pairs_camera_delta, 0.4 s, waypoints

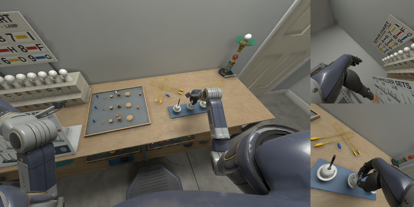R 260 -12 760, 0 59 80, 2 -80 59, 14, tips 15 32 125, 24 61 125, 6 61 126, -10 40 66, -21 39 59. L -521 31 372, -76 21 61, 54 74 41, 96, tips 15 12 123, 21 -106 124, 4 -106 125, -13 -107 122, -28 -104 102. Base. Head -11 54. Camera 711, 0 -59 -81

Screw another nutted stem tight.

R: position x=+3 y=-1 z=+1 rotation rx=+0.1 ry=-31.3 rz=-42.2 grip=-1 thumb thumb_x=+1 thumb_y=+0 thumb_z=-1 index index_x=+0 index_y=+0 index_z=+0 middle middle_x=+0 middle_y=+0 middle_z=+0 ring ring_x=+0 ring_y=+0 ring_z=-1 little little_x=+1 little_y=+0 little_z=+0 | L: position x=+1 y=+0 z=+0 | base forward=+0 left=+0 turn_left=+0.0
